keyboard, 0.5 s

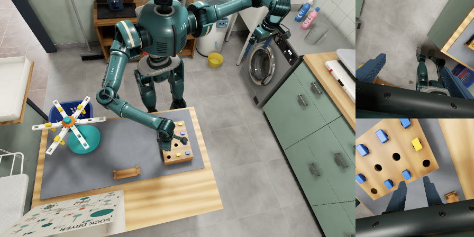R 12 920 351, 3 100 1, -6 1 -100, 34. L 426 608 735, 0 100 0, -87 0 -49, 110. Base. Camera 1070, 6 87 49, 100 -7 0

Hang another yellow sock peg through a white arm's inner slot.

R> d61 f27 s21 q14 j2
